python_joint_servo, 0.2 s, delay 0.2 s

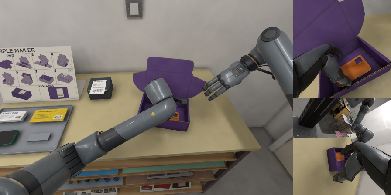R joints 52 44 -20 75 100 -105 -102, 617 -208 1036, 25 25 -94, -66 75 2, 75, tips 16 1 123, 28 92 125, 6 93 125, -17 92 121. L joints 34 18 -45 101 9 -85 56, 589 0 931, 0 -5 -100, -100 3 0, 86, tips 17 4 124, 28 -97 125, 6 -99 125, -17 -98 121. Torso joints 685. Base. Camera 131 12 1443, 70 11 -70, 15 -99 0
right.servo_j([0.908, 0.762, -0.350, 1.309, 1.750, -1.839, -1.783])
right.gripper.move(0.075)
right.move_thumb(0.016, 0.001, 0.123)
right.move_index(0.028, 0.092, 0.125)
right.move_middle(0.006, 0.093, 0.125)
right.move_ring(-0.017, 0.092, 0.121)
left.servo_j([0.599, 0.311, -0.777, 1.764, 0.162, -1.492, 0.974])
left.gripper.move(0.086)
left.move_thumb(0.017, 0.004, 0.124)
left.move_index(0.028, -0.097, 0.125)
left.move_middle(0.006, -0.099, 0.125)
left.move_ring(-0.017, -0.098, 0.121)
torso.move(0.685)
base.move(0.000, 0.000, 0.000)

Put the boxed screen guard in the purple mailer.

right.servo_j([0.907, 0.761, -0.350, 1.311, 1.749, -1.838, -1.783])
right.gripper.move(0.074)
right.move_thumb(0.017, 0.002, 0.123)
right.move_middle(0.006, 0.092, 0.125)
right.move_ring(-0.016, 0.092, 0.121)
left.servo_j([0.552, 0.438, -0.642, 1.950, 0.267, -1.582, 0.882])
left.gripper.move(0.096)
left.move_thumb(0.017, 0.011, 0.123)
left.move_index(0.028, -0.104, 0.124)
left.move_middle(0.006, -0.106, 0.124)
left.move_ring(-0.018, -0.105, 0.121)
